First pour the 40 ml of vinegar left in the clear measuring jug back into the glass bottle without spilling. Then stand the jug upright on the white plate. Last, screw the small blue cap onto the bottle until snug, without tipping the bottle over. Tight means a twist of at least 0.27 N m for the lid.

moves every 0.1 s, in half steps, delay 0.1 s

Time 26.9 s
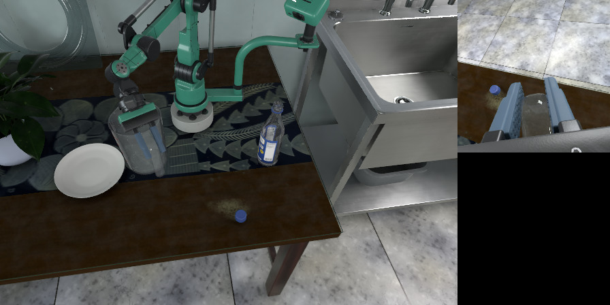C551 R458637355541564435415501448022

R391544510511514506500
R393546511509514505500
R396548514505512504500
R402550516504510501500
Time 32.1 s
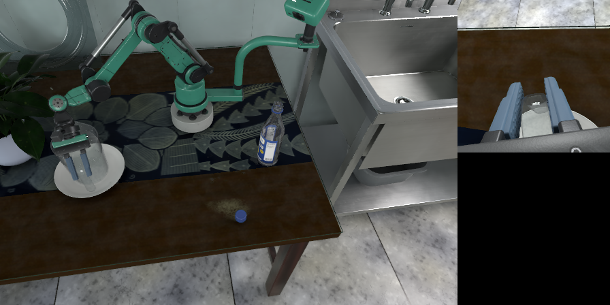C551 R409670363527571435407500462022

hold
hold
hold
hold
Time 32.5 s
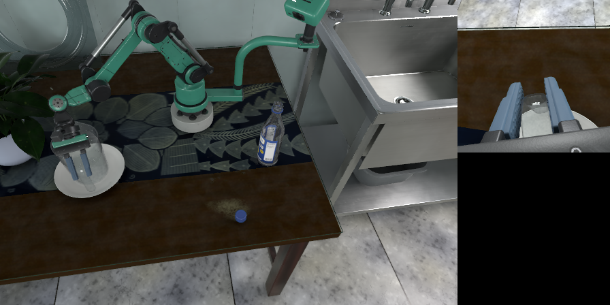C551 R409670363527571435407500462022

hold
hold
R500500500
hold
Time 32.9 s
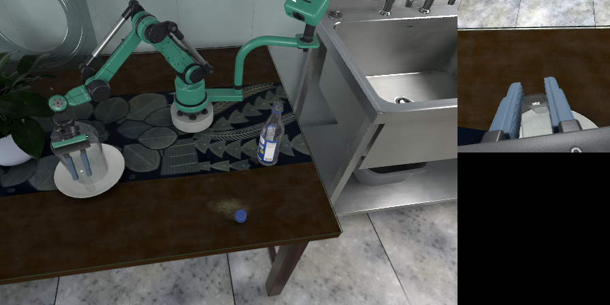C551 R409670363527571435407500462022

R500500500500500500500
hold
hold
hold
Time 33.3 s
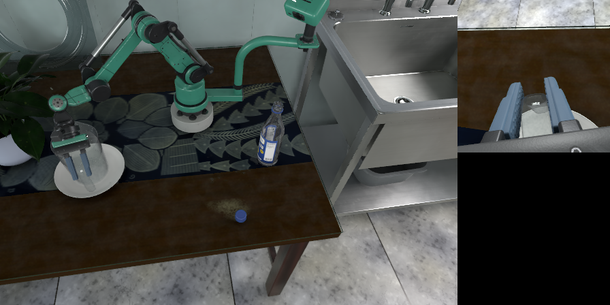C551 R408670363527571435407500462022

hold
hold
R500500500500500500525
hold
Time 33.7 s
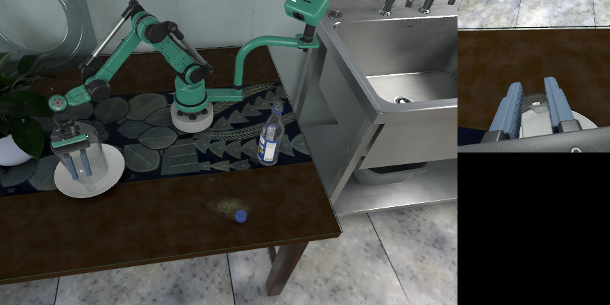C551 R408670363527571435407500462022

hold
hold
hold
hold
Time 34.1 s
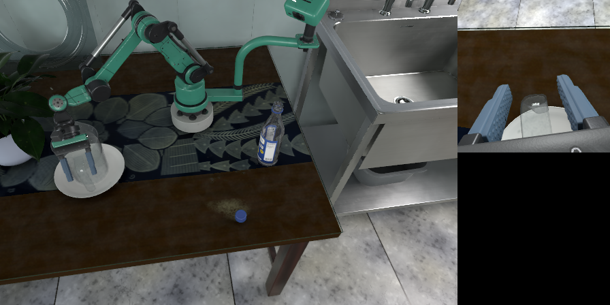C551 R408670363527571435407500462047

hold
R498494506
R495486515
R492474525498500499500
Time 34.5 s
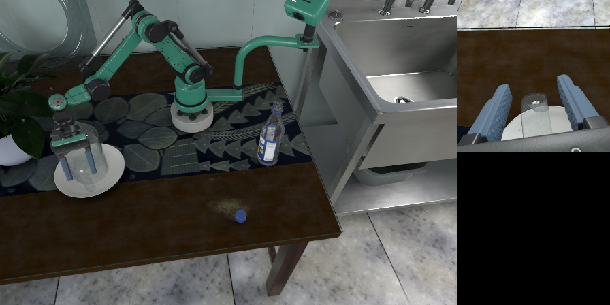C551 R408669364527571435407500462047

R488468530
R488468530
R489474526
R493484515
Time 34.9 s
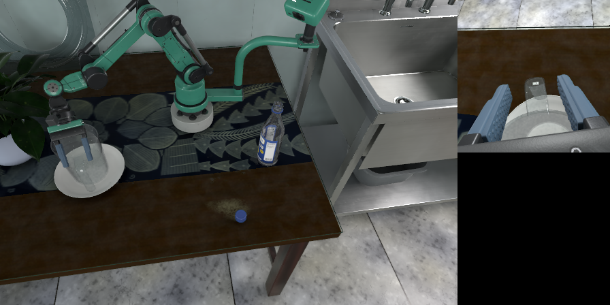C551 R406663370527570434407500462047

hold
hold
hold
hold
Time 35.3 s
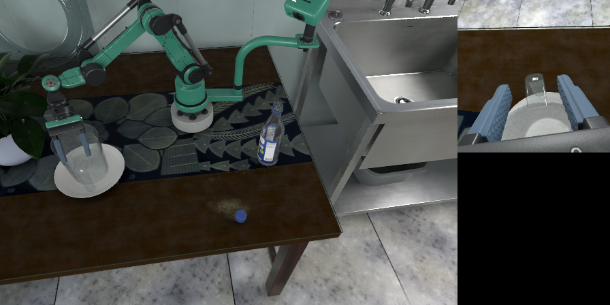C551 R405662371527570434407500462047

hold
hold
R518494491503480509500
R538492481503458522500
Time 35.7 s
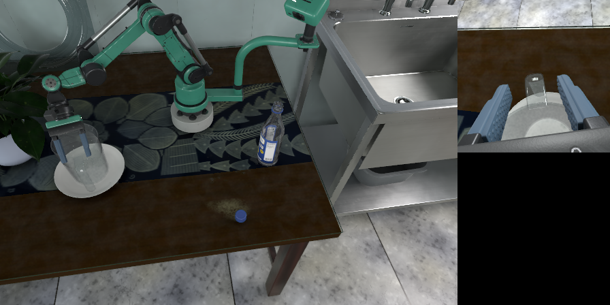C551 R405662371527570434407500462047

R565500463502436532500
R589512448502418539500
R604520442501410540500
R607522445497408539500
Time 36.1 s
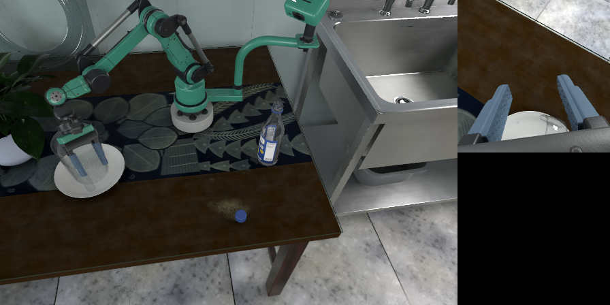C551 R418662363536579450434484426047

R611524451496408537500
R616526456494404536500
R618528463493404534500
R620528470492404531507
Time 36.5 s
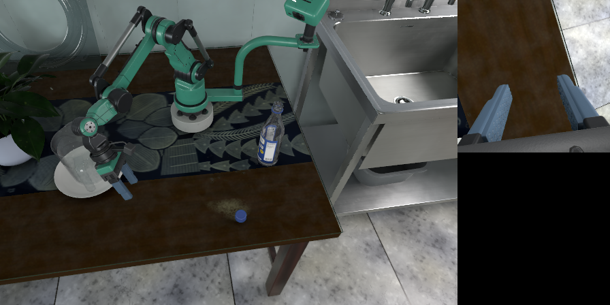C551 R442667352538589475501472404047

R619528478491406528500
R621530484491404527500
R621530492491406527500
R621532498492406525500
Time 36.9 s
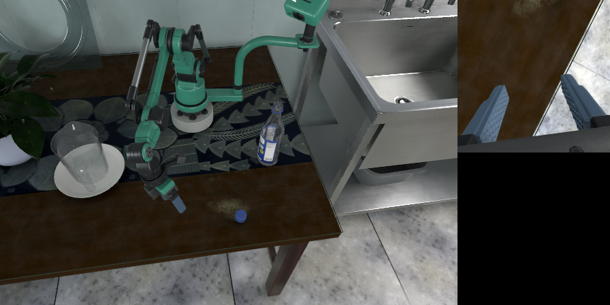C551 R471674347526596496575477438054

R621534504491408522500
R618536512491408520500
R612542518493414521500
R602548522494422519500
